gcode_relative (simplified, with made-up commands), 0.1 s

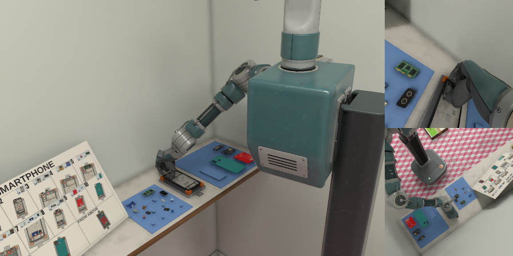R 614 -196 869, 0 1 -100, 98 -18 0, 6, tips 17 33 103, 18 64 107, 6 43 74, -10 40 66, -22 39 59. Base. Camera -189 712 1630, 54 -74 -41, -82 -57 -5

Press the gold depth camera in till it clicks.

G91 G1 X-5.8 Y6.5 Z6.4 A0.1 B0.2 C0.0 S0.0
M100 (thumb) 0.7 5.8 -2.5
M100 (index) 1.4 -4.8 -2.7
M100 (middle) 0.0 0.0 -1.0
M100 (ring) 0.0 0.0 -1.0
M100 (little) 0.6 0.6 -1.7
